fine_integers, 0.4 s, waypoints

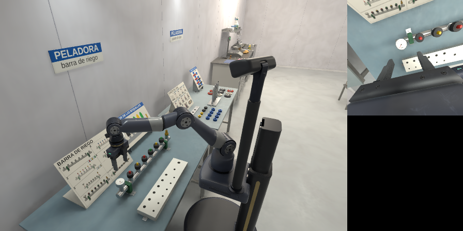R 501 435 252, 1 1 -100, 1 -100 -1, 66. Base. Camera -69 985 925, 38 -80 -47, -90 -43 -1
50107,43517,25151,-31345,-111,-88,6555,0,0,0

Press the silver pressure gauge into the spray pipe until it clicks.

done
